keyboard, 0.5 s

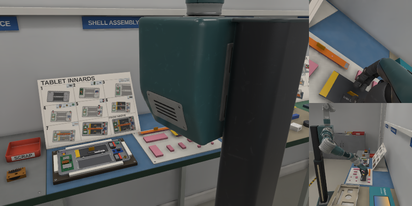R 146 484 1019, 0 100 0, -36 0 93, 13, tips 15 32 124, 23 61 126, 7 61 126, -10 40 66, -21 39 60. Base. Camera 530, 0 35 94, 100 0 0

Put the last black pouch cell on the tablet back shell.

> a1 f14
